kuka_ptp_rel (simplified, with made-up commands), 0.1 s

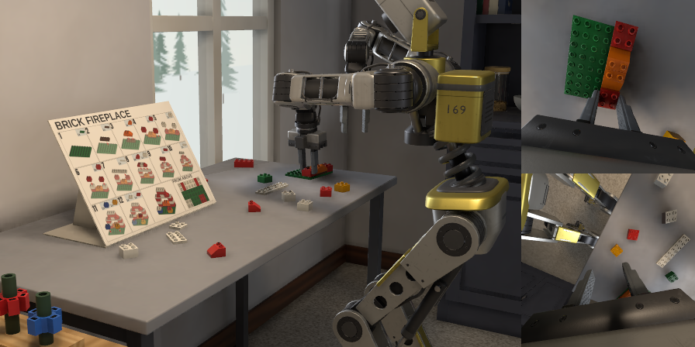R joints 112 25 -92 134 -70 82 -24, 240 -50 182, 0 0 -100, 75 66 0, 50. L joints 87 -9 -104 68 -85 70 -23, 419 -139 30, -2 -12 -99, -99 16 0, 30. Torso joints 308. Base. Camera -439 1731 479, 47 -86 -22, -88 -48 0

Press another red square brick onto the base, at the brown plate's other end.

R: PTP_REL {A1 -0.04, A2 0.07, A3 -0.03, A4 -0.03, A5 -0.02, A6 0.01, A7 -0.10}
L: PTP_REL {A1 -0.11, A2 -0.08, A3 -0.04, A4 -0.21, A5 -0.01, A6 -0.03, A7 -0.12}
L: GRIP(0.0)
